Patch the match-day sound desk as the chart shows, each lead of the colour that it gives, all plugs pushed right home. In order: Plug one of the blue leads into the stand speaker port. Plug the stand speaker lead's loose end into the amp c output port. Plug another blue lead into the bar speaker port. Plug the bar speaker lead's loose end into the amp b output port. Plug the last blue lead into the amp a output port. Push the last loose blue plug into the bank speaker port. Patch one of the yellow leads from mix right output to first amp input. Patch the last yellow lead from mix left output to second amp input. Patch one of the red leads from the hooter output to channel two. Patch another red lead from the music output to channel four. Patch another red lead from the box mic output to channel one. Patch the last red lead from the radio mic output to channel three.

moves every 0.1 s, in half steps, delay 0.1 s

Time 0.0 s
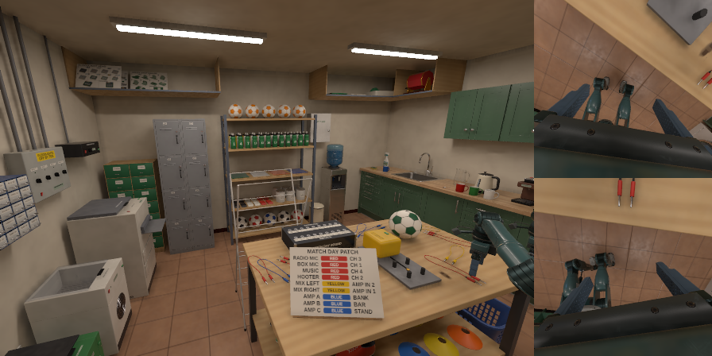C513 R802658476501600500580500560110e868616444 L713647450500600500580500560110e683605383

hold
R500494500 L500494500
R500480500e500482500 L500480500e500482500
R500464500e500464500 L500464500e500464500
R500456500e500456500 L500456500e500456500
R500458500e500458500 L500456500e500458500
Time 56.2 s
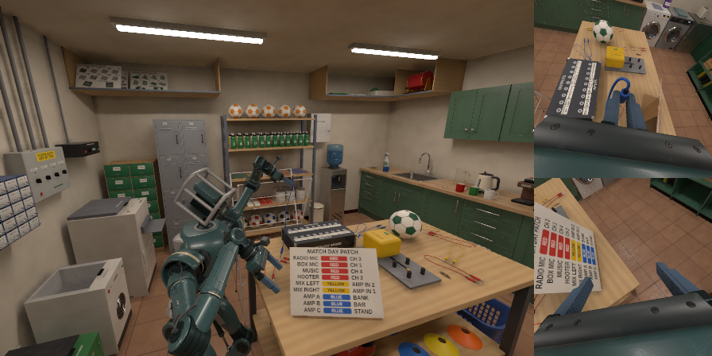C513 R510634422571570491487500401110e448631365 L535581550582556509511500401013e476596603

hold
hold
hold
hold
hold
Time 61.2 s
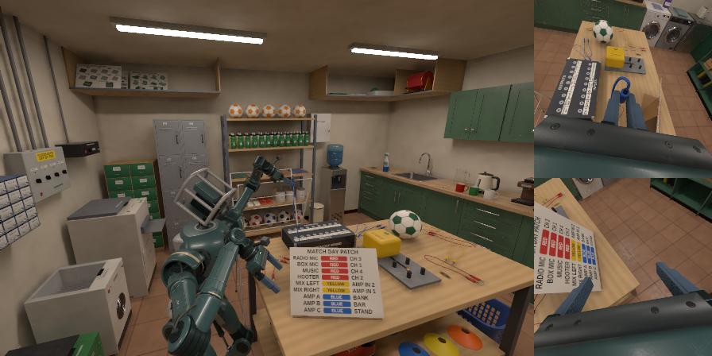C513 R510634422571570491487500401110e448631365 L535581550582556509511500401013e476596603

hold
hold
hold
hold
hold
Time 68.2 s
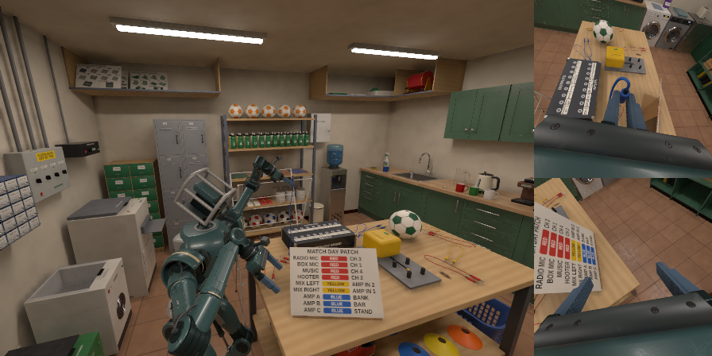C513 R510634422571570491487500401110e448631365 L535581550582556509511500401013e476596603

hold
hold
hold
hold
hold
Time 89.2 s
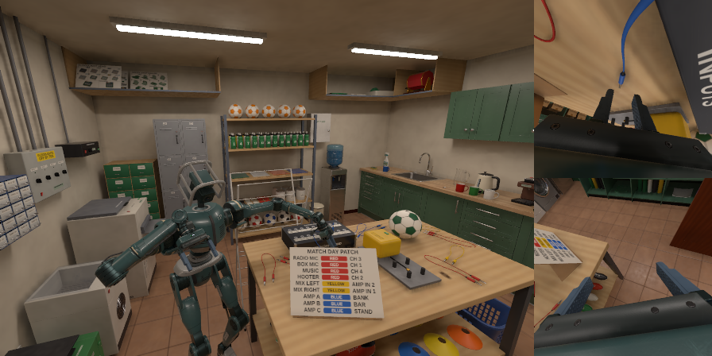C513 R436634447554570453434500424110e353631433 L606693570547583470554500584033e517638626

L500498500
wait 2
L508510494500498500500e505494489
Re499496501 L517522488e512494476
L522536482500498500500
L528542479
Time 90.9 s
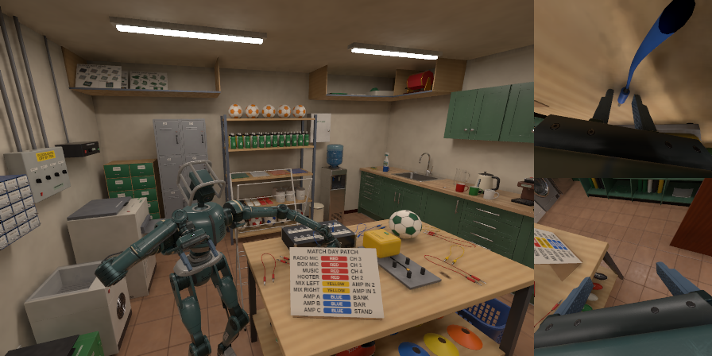C513 R436634447554570453435500424110e353631433 L617713562548583471551500586033e524645607

hold
hold
L500502500500500500467
hold
hold
hold
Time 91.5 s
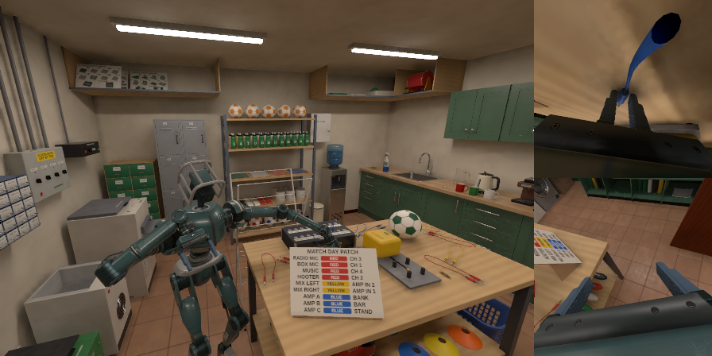C513 R436634447554570453435500424110e353631433 L617713563548583471551500586014e524645607

hold
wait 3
L499494499
L497484500
L497466503
L494450500
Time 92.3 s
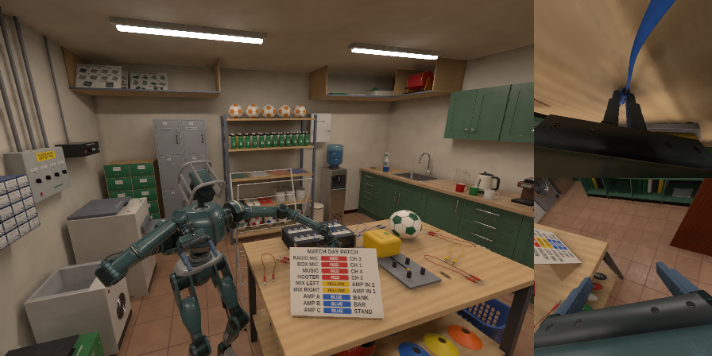C513 R436634447554570453434500424110e353631433 L616711563548583472551500586013e524643609

L494440497501504499500
L497436497506508494500
L501440493511520488500
L505446489519530483500
L509450484526542475500
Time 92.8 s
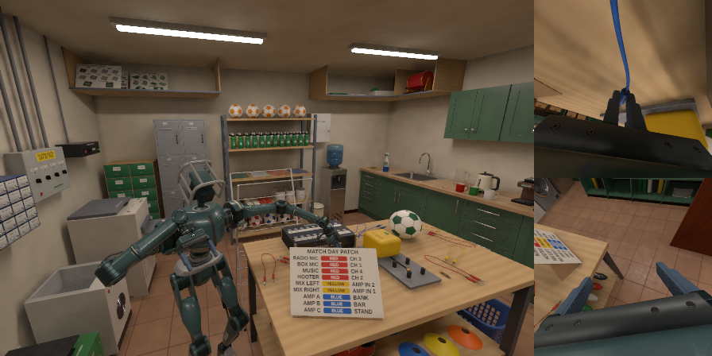C513 R436634447554570453434500424110e353631433 L616694561550581471560491580013e523637613

L515454481533550471500
L516456480537552466500
L515454478537550466500e500480494
L515454478539550468500e503484491
L515454478542550468500e504490490
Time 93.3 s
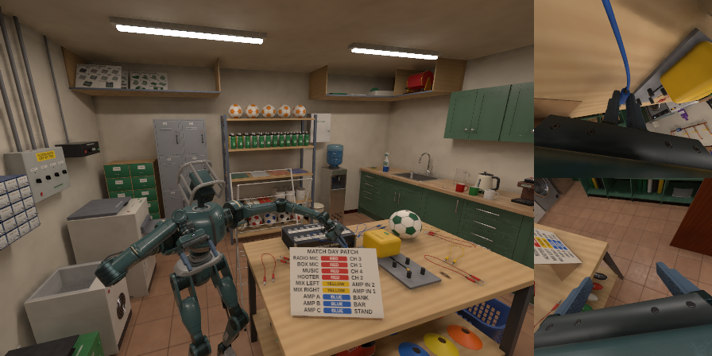C513 R436634447554570453434500424110e353631433 L620681556560575472579450536013e523634612

L515460481540546469500e504490490
L515458481540544469500e501486490
L515456481543542469500e504490487
L514454480544542468500e501486490
L515456478547544468500e502486486
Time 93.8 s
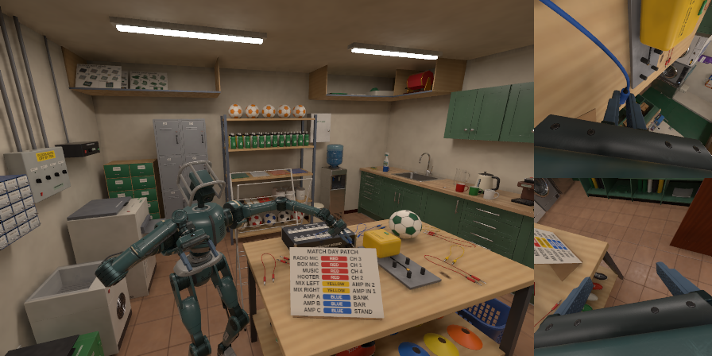C513 R436634447554570453434500424110e353631433 L624669551570566472562425477013e524630609

L518458475550542468500
L519460474550540468500
L520460473552540469500
L520462470553538467500
L520464470554536466500
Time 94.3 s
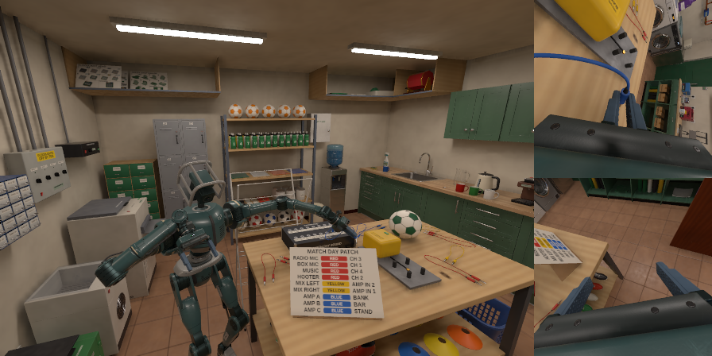C513 R436634447554570453434500424110e353631433 L629658543578556472520437425013e525627602

L520464470556534467500
L520464473556532470500
L519466480553528473500
L517470494547522476500
L512478519535514484500
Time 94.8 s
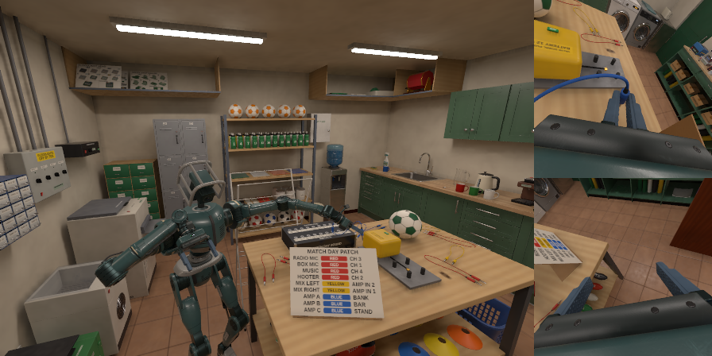C513 R436634447554570453434500424110e353631433 L634648536585547475481483403013e525625593

L507486548524504492500
L503494575511494500500
L501500592503488506500
L500502599502486507500e487492554
L498504600502484507500e489496550
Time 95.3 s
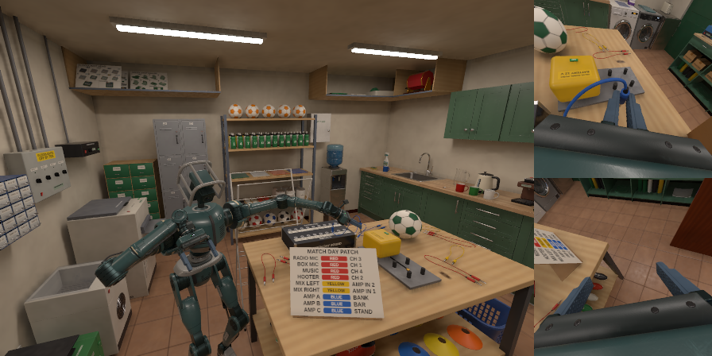C513 R436634447554570453435500424110e353631433 L635646554586547483482498402013e524623604

L498502600502484507500
L500502599502484507500
L498502600502484507500
L498502600500484506500
L498504598500486506500
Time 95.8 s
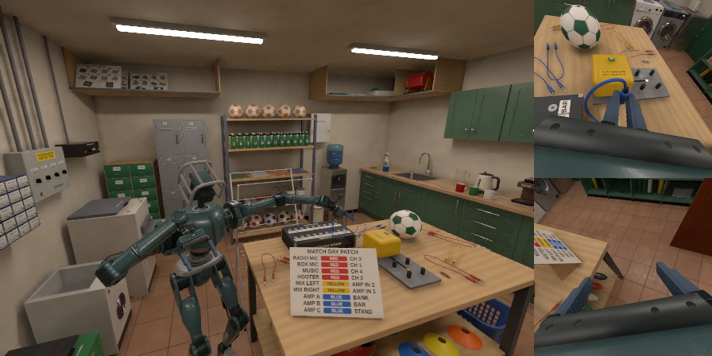C513 R436634447554570453435500424110e353631433 L635646582585553497497499400013e520625616

L497506596500486506500
L495508595500484503500
L495510592501486501500
L492514586501486501500
L491516582500486500500
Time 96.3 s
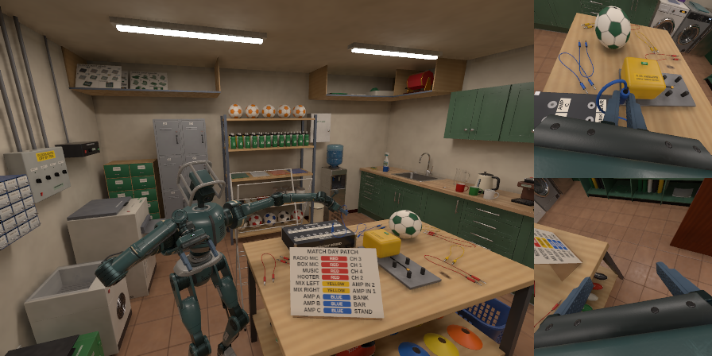C513 R436634447554570453435500424110e353631433 L634648609583556509511499401013e517629625

L491516582500486500500
L491516585500486500500
L491516588500486500500
L490518589500488500500
L491520585500488500500
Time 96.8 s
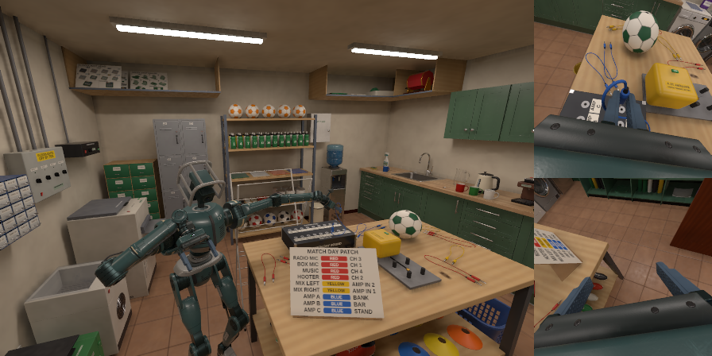C513 R436634447554570453435500424110e353631433 L632653632581556519524499403013e513634632

L491522579500488500500
L495526564501490499500
L500534547501492499500
L505544530
L507548515500498500500
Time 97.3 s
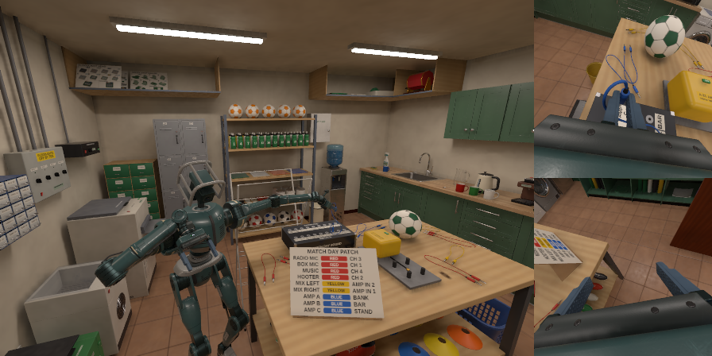C513 R436634447554570453435500424110e353631433 L631661650579555526532499405013e512636633

L507548507
L507542501
L504530501
L501518501
L501508499
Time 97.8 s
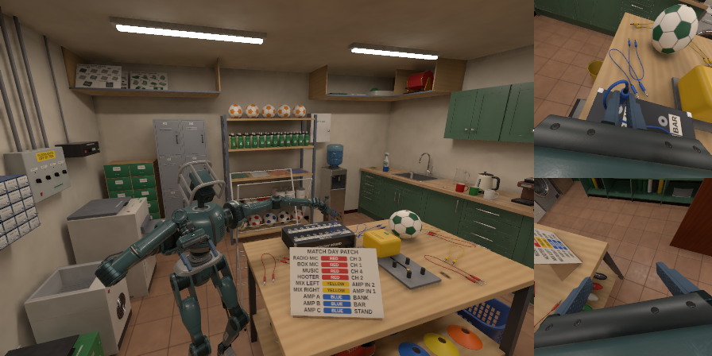C513 R436634447554570453435500424110e353631433 L632672652579556527533499406013e514637630

hold
L500500500
hold
hold
hold
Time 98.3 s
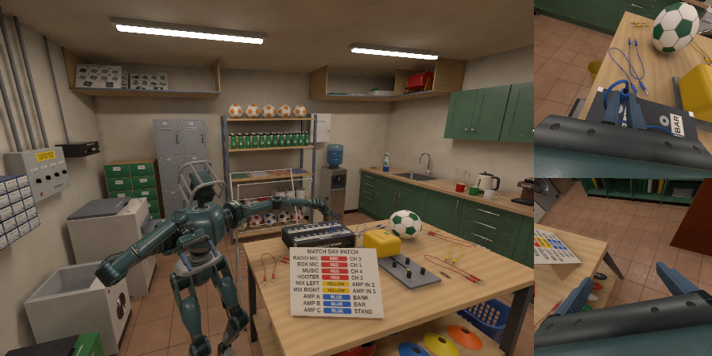C513 R436634447554570453435500424110e353631433 L633673652579556527533499406013e515637630

L501508501501500501500
L503514500
L503518500501500501500
L501518501
L503514500
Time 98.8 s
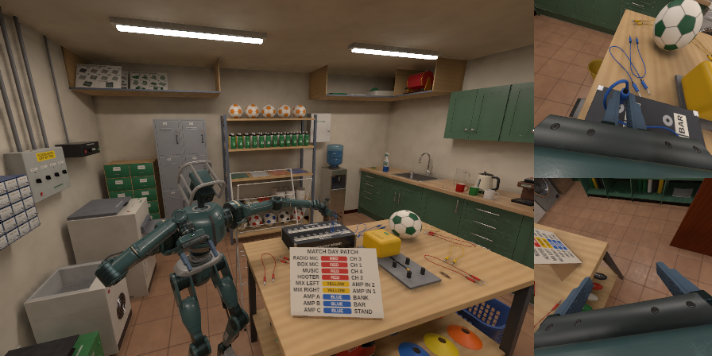C513 R436634447554570453435500424110e353631433 L633677652578556527533500406013e516638628

L501512499
L500514500
L499514501
hold
hold
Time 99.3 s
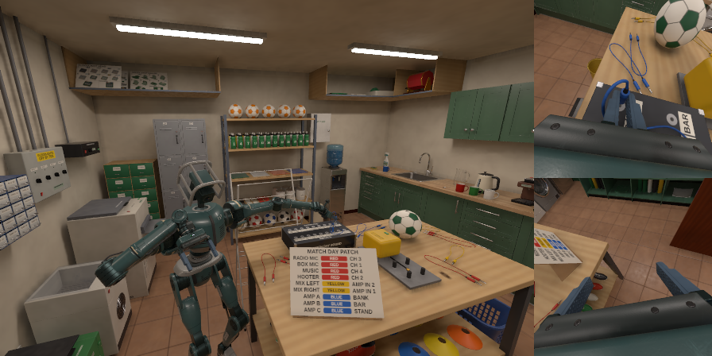C513 R436634447554570453435500424110e353631433 L633680652578556527533500405013e516639627

L500500500
hold
hold
L500508500
L500516500
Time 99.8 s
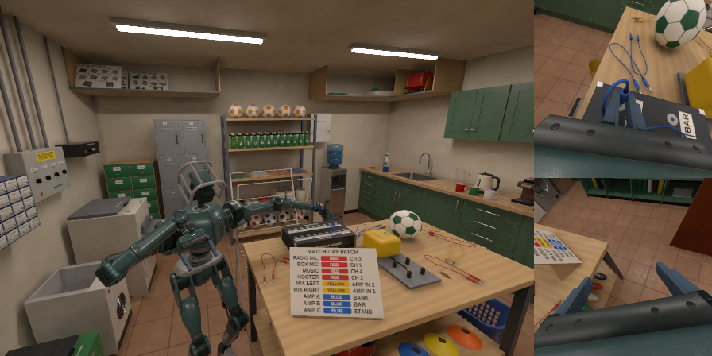C513 R436634447554570453435500424110e353631433 L633680652578556527533500406013e517639627

L501518501
L503522503
L504524501
L504524501
L506528503
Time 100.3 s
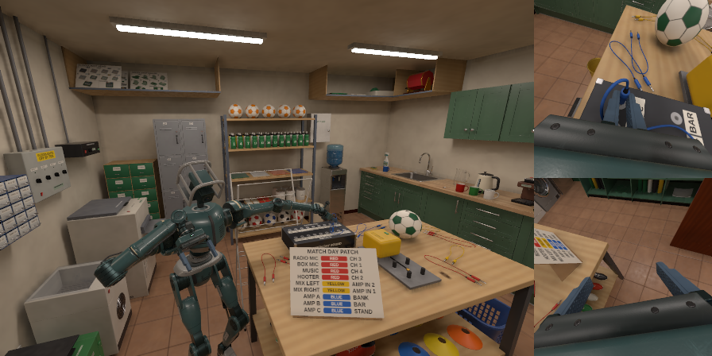C513 R435634447555569453435501424110e353631433 L634683652579555527533500406013e518641624

L506532503
L504532501
L504534501
L504532501
hold
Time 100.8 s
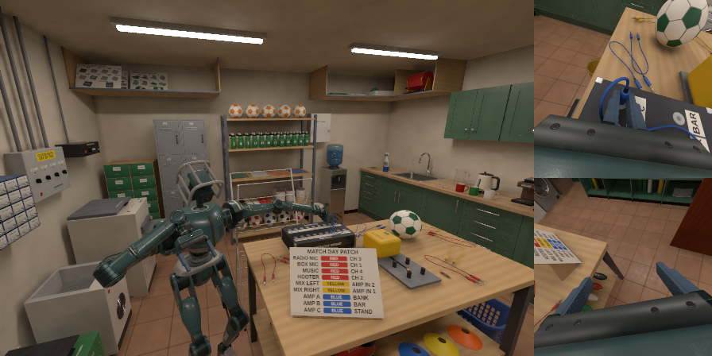C513 R435634447555569453435501424110e353631433 L634685652579554527533500406013e519642622

hold
L504528501500502508500
L504528501499502510500
hold
hold
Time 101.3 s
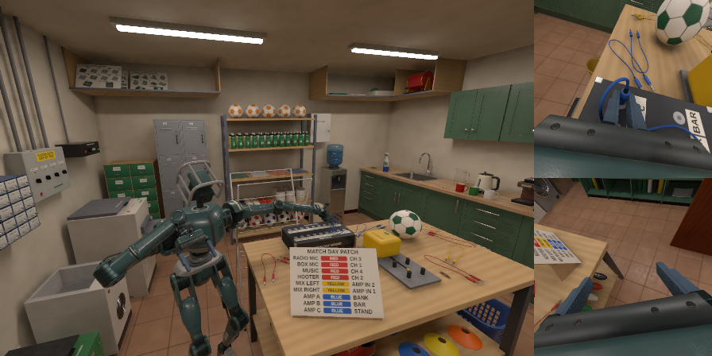C513 R435634447555569453434501424110e353631433 L634685652579556526532500405013e519643621

L504528501502500504500
L504528501501500501500
L503528503503500500500
L501526501503500500500
L501524501
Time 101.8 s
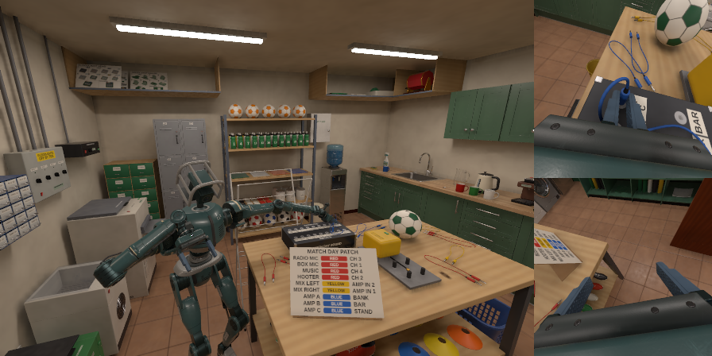C513 R435634447555569453435501424110e353631433 L634686652580554527532500405013e518642624

L501520501500500503500
hold
hold
L500512500
L497506500500500503514
L496504499500500503500
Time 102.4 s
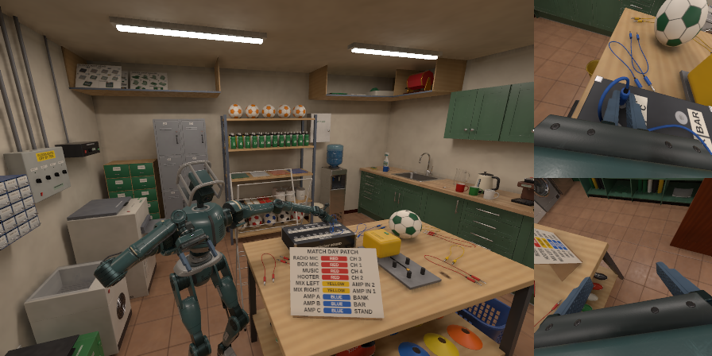C513 R436634447554570453435500424110e353631433 L634686652580554527532500405013e517641626

hold
hold
L500498500
L496488499
L486474495
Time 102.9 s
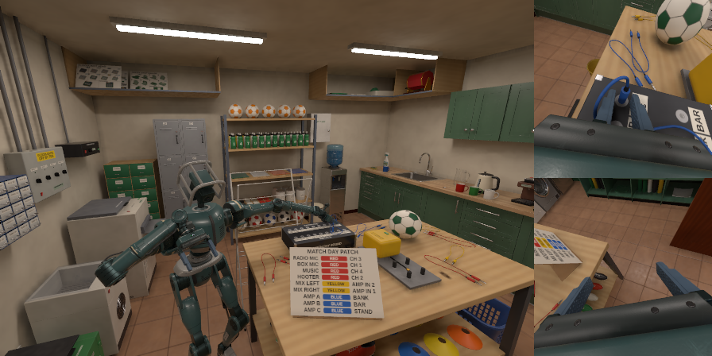C513 R436634447554570453435500424110e353631433 L633686652579555527532501405027e516640627

L476454491499500501500
L471438484499500501505
L478434465500504503500
L490438447499508504500
L505444422497512509500
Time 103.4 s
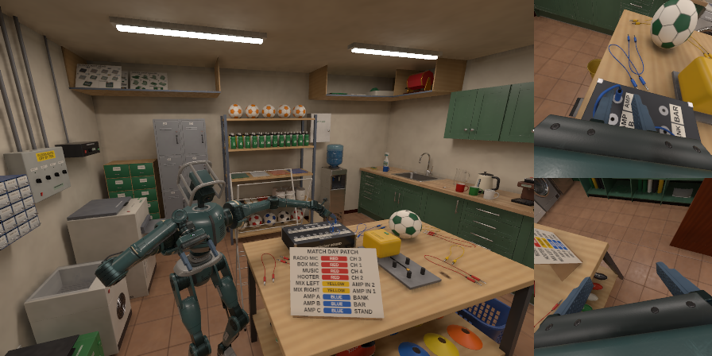C513 R436634448554570453434500424110e353631433 L628671646579556525530501405032e509639638

L517450401497514511500
L523454389497516511500
L518456391496518510500
L511456389496518510500
L501458388499518507500
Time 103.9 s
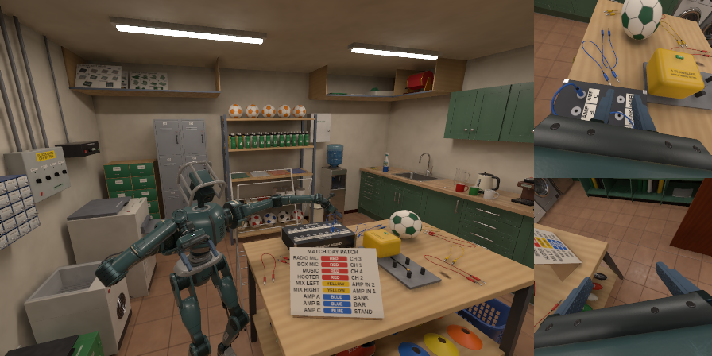C513 R436634447554570453434500424110e353631433 L631658618576564512516500401032e517631625

L490460386499518504500
L481462386499518501500
L477462385500518500500
L476462383500518500500e508478474
L474462385500520500500e508476472
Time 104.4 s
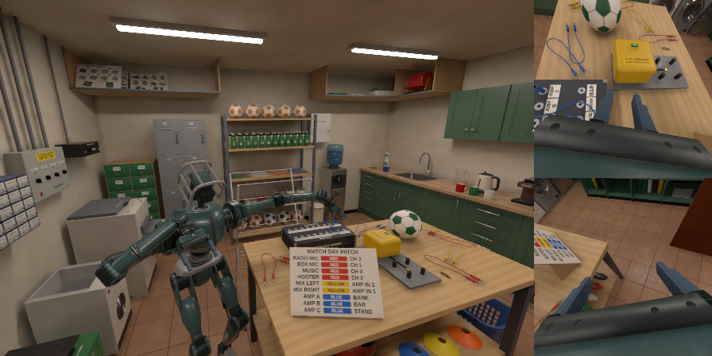C513 R436634447554570453434500424110e353631433 L627646586575566499498500400032e520626617

L467466392500520500500e508478474
L447474405502520504500e500486492
L426484421504520507500e495492509
L406492439506520511500
L391498449507520513500
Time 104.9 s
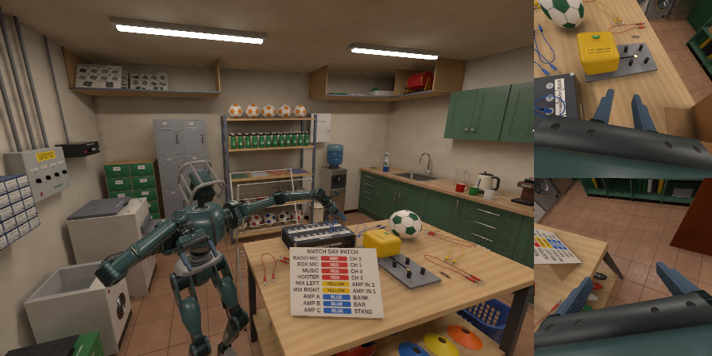C513 R436634447554570453434500424110e353631433 L612639560571569487480502402032e520623617

L386500455507520513500
L386500455507520513500
L386502455507520513500
L384500454506522514500
L383500452506522514500e497488500
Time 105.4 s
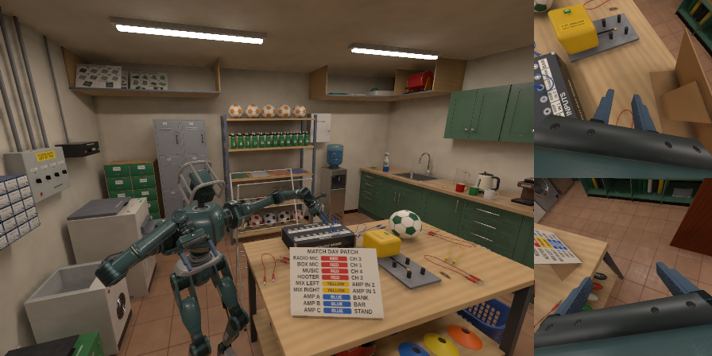C513 R436634447554570453434500424110e353631433 L580639547560577480461506408032e518624622

L381500454506522514500e498484496
L384500454507522513500e501482490
L383500452506522511500e502480483
L383500452505522513500e504478479
L383500452505524513500e505476472
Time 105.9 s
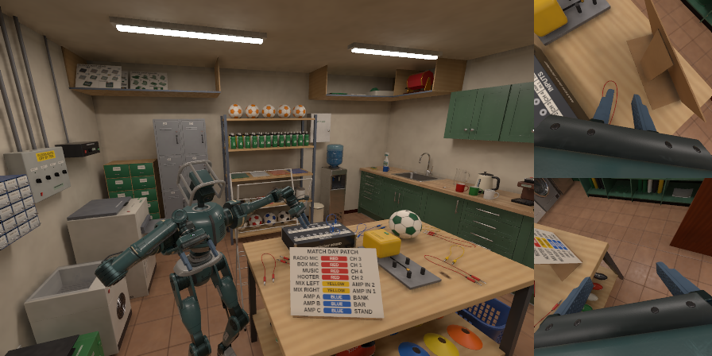C513 R436634447554570453434500424110e353631433 L548639534547584473442506419032e518619618

L384498454503524511500e503472470
L384498454500524511500e502470466
L387498453500522511500e502466458
L396498456502520510500e502466455
L418500467500516508500e499474463
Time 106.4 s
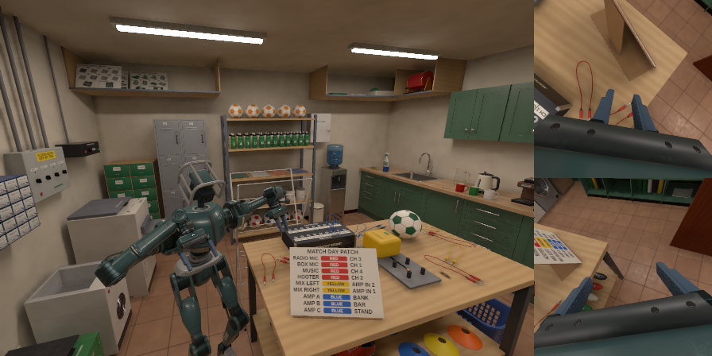C513 R436634447554570453434500424110e353631433 L516639521532589467426503433032e519610608

L446500479500512506500
L474500489
L493500496500502503500
hold
hold
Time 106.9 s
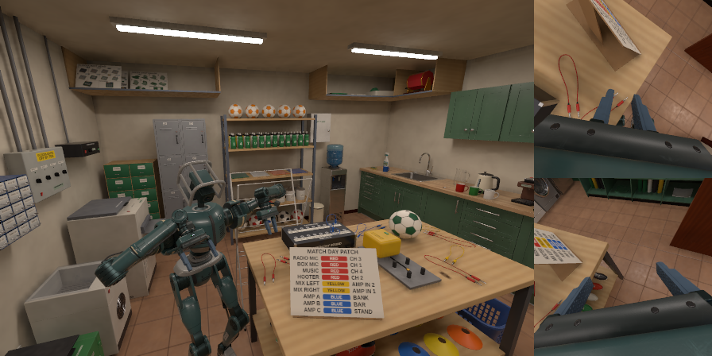C513 R436634447554570453434500424110e353631433 L506639517527590466421500439032e518608604

E498500
E482501
E454502
E420503
E392504
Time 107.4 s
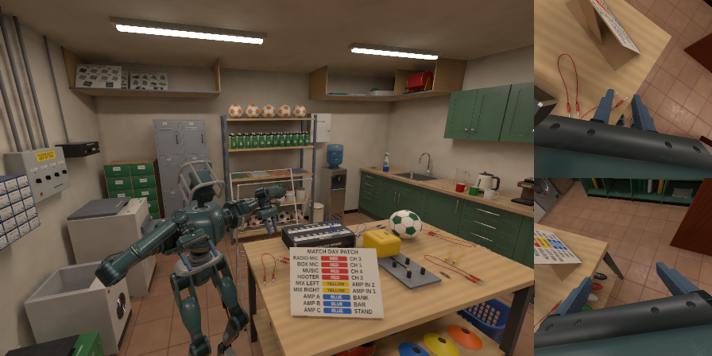C513 R436634447554570453435500424110e353631433 L506638517527590466421500439032e518608604

E375504
E375504
E391504
E421503
E455501
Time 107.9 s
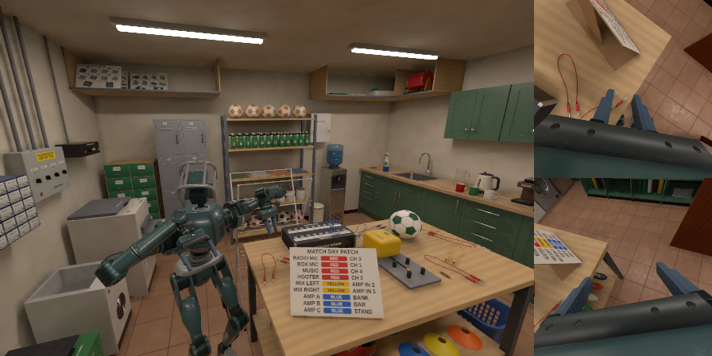C513 R436634447554570453435500424110e353631433 L506639517527590466421500439032e518608604

hold
hold
hold
hold
hold
hold
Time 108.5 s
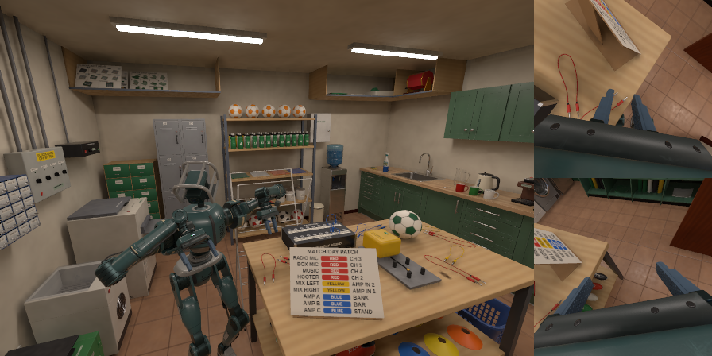C513 R436634447554570453435500424110e353631433 L506639517527590466421500439032e518608604

B500500499
B500500492
B500500482
B500500471
B500500461
B500500451
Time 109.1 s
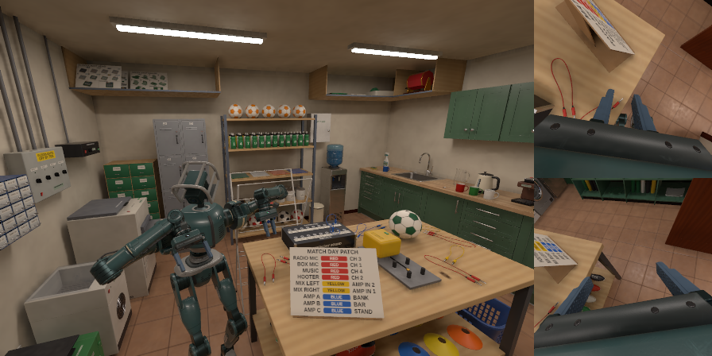C513 R427634445550570449428500430110e343631438 L503639509524590463416500446032e522608594

B500500443
B500500436
B500500432
B500500427
B500500424
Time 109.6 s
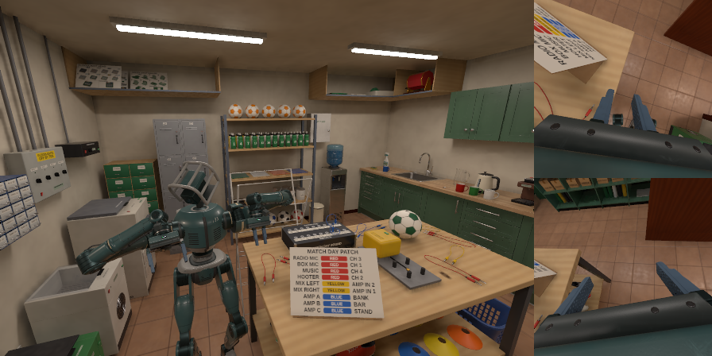C513 R398634441536570438413500450110e314631455 L487639484514590459405500468032e527608563

B500500422
B500500422
B500500425
B500500428
B500500433
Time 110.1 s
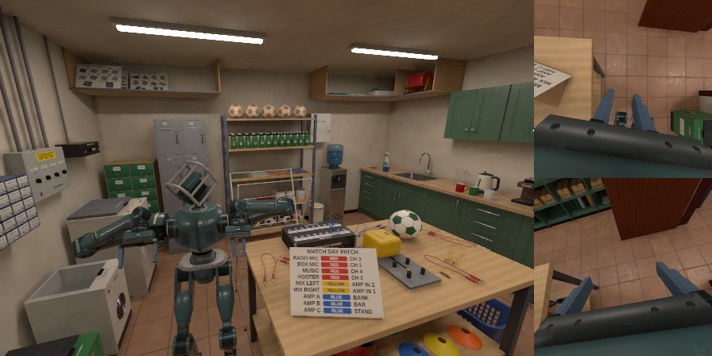C513 R364634447516570430403500478110e288631485 L462639462501590457400500497032e523608525

B500500438
B500500445
B500500454
B500500463
B500500473
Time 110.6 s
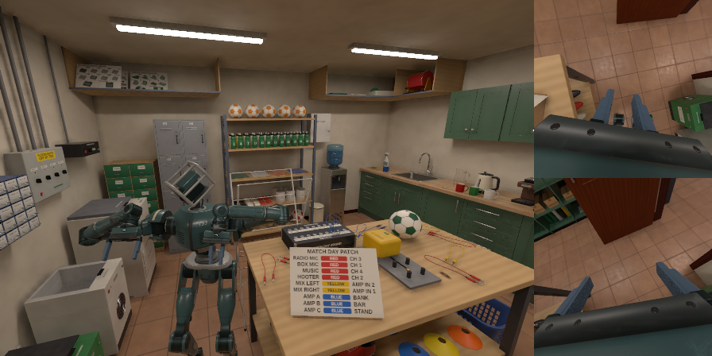C513 R343634456502570428400500497110e276631508 L442639451493590457401500517032e514608501

B500500484
B500500494
B500498496
B498494490
B497489482
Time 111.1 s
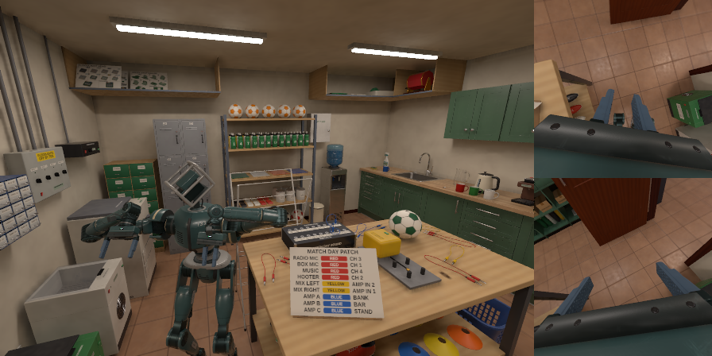C513 R338634459499570428400500502110e273631513 L437639450491590458402500521032e511608497

B495485474
B494481468
B492478462
B491475456
B490473451
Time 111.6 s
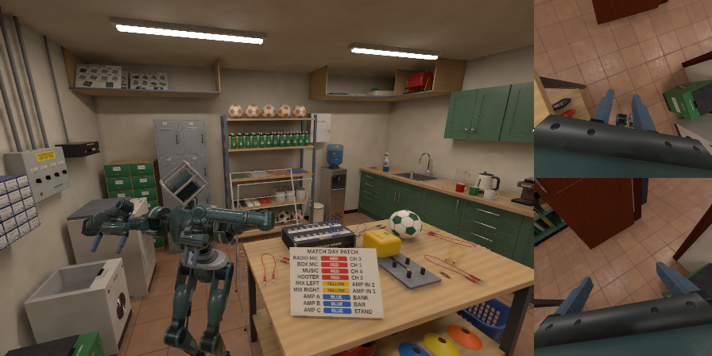C513 R315634473490570429401500515110e258631536 L411639451485590459406500534032e491608488

B490470447
B489468444
B488466440
B487465437
B486464436
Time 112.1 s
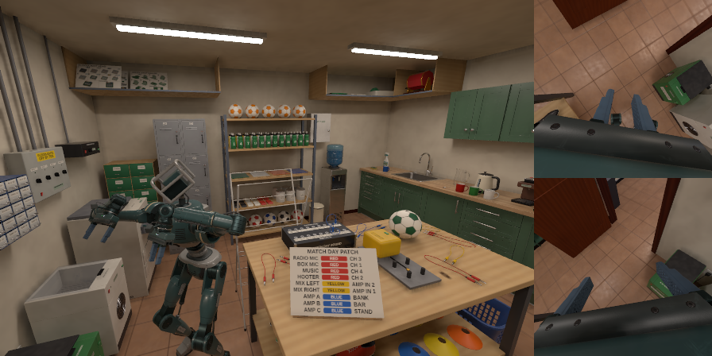C513 R281634503474570433407500536110e240631577 L370639460477590463416500554032e456608478

B486463436
B487463435
B487464436
B487465438
B488467442
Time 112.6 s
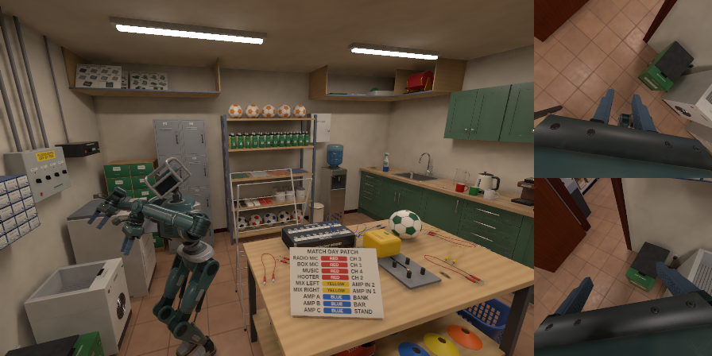C513 R253634544459570441418500558110e231631626 L329639481469590470431500573032e417608477

B489469445
B489471448
B490474453
B492476459
B494480465
